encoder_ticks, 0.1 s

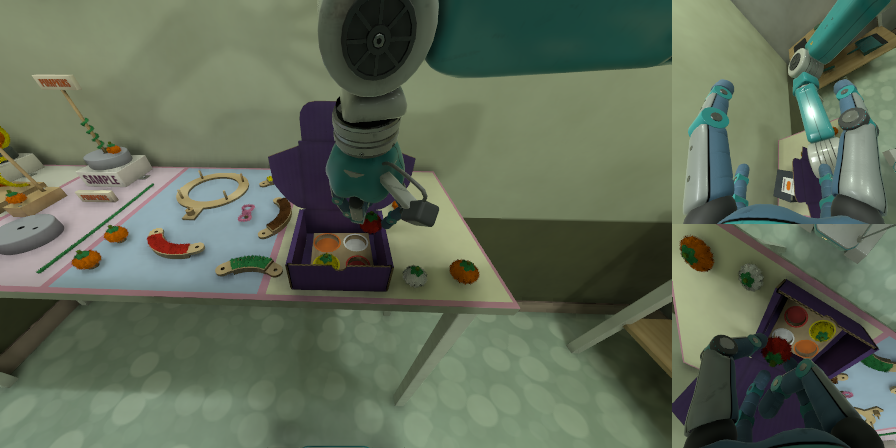R joints 71 23 -77 102 56 -92 21, 411 -38 898, 26 -8 -96, 31 95 1, 27, tips 0 -33 123, -17 0 79, 0 8 124, -32 0 123. L joints 69 43 -30 134 -105 61 -60, 342 -7 1260, 26 -89 -38, -96 -28 1, 126, tips 0 73 123, 73 0 123, 0 -73 123, -73 0 123. Torso joints 493. Base. Head 0 40. Camera 161 0 1096, 76 0 -64, 0 -100 0
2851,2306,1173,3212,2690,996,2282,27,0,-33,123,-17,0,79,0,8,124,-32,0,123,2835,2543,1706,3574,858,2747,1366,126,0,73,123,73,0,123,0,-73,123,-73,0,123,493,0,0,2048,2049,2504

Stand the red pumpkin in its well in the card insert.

2842,2245,1182,3148,2681,958,2392,12,0,-25,121,-17,0,79,0,-2,119,-31,0,123,2835,2543,1706,3574,858,2747,1366,126,0,73,123,73,0,123,0,-73,123,-73,0,123,493,0,0,2048,2049,2503
